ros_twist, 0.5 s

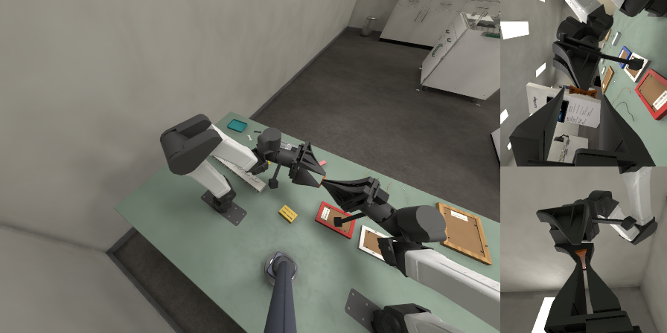R 237 17 213, 7 98 21, -100 7 4, 7. L 239 40 213, 18 -98 5, -5 -6 -100, 58. Camera -101 44 637, 48 36 -80, 60 -80 0

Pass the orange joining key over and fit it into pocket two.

right_twist: {linear: {x: 0.000, y: 0.000, z: 0.000}, angular: {x: 0.00, y: 0.00, z: 0.00}}
right_gripper: {position: 0.000}
left_twist: {linear: {x: -0.002, y: 0.001, z: 0.007}, angular: {x: -0.01, y: -0.02, z: 0.01}}
left_gripper: {position: 0.058}
